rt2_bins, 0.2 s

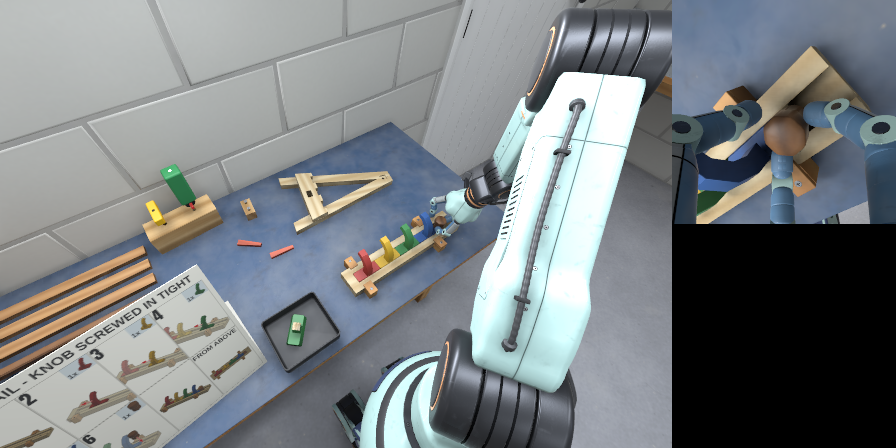R 318 -351 50, 32 9 -94, -90 -27 -33, 37, tips 0 -27 147, 22 12 146, -23 12 146. Base. Camera 34 173 760, 49 -30 -82, -51 -86 0

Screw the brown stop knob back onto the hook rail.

0 129 128 130 130 121 211 178 128 128 128 129 129 128 129 129 128 128 128 128
